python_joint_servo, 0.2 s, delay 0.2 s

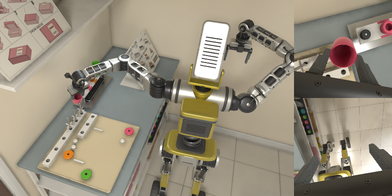R joints 144 40 -112 102 -48 98 -124, 366 -171 415, 0 0 -100, 0 -100 0, 110. L joints 87 49 89 92 -66 -91 -84, 65 720 193, 21 31 -93, 83 -56 0, 56. Torso joints 427. Base. Camera -911 76 1250, 70 15 -70, 23 -97 2
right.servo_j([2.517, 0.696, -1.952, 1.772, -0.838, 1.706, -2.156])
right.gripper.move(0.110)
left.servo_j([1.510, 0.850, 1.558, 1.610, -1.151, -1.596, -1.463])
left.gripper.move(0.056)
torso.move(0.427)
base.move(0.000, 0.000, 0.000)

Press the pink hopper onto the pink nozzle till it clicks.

right.servo_j([2.519, 0.694, -1.950, 1.765, -0.835, 1.712, -2.158])
left.servo_j([1.588, 0.844, 1.393, 1.531, -1.225, -1.681, -1.385])
left.gripper.move(0.030)
torso.move(0.425)
